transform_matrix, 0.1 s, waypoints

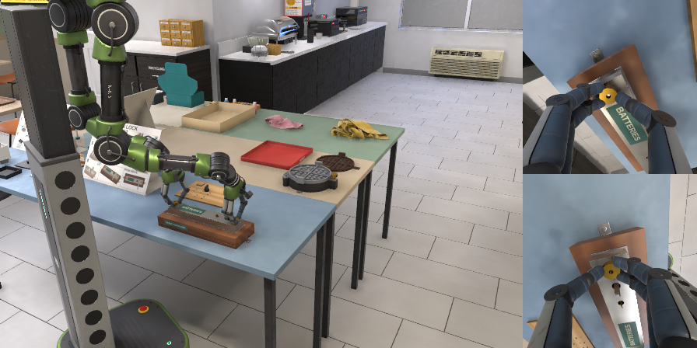R 384 -335 89, 0 0 -100, -97 -25 0, 13, tips 0 -16 144, 12 13 145, -12 16 146. L 272 -80 88, -1 0 -100, 99 -17 -1, 13, tips 0 16 143, 12 -16 146, -12 -12 145. Base. Camera -406 -1579 902, 54 74 -40, 80 -60 -2
right matrix: 0.254 -0.967 0.000 0.384 -0.967 -0.254 0.000 -0.335 0.000 0.000 -1.000 0.089; gripper: 0.013; thumb: 0.000 -0.016 0.144; index: 0.012 0.013 0.145; middle: -0.012 0.016 0.146
left matrix: 0.166 0.986 -0.006 0.272 0.986 -0.166 -0.002 -0.080 -0.003 -0.006 -1.000 0.088; gripper: 0.013; thumb: 0.000 0.016 0.143; index: 0.012 -0.016 0.146; middle: -0.012 -0.012 0.145
base: 0.000 0.000 0.000

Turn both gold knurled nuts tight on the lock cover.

right matrix: 0.083 -0.997 -0.002 0.384 -0.997 -0.083 0.001 -0.334 -0.001 0.002 -1.000 0.090; gripper: 0.000; thumb: 0.000 0.007 0.133; index: 0.012 -0.002 0.139; middle: -0.012 -0.003 0.139
left matrix: 0.335 0.942 0.001 0.272 0.942 -0.335 -0.002 -0.079 -0.001 0.001 -1.000 0.089; gripper: 0.001; thumb: 0.000 -0.005 0.134; index: 0.012 0.007 0.136; middle: -0.012 0.002 0.139
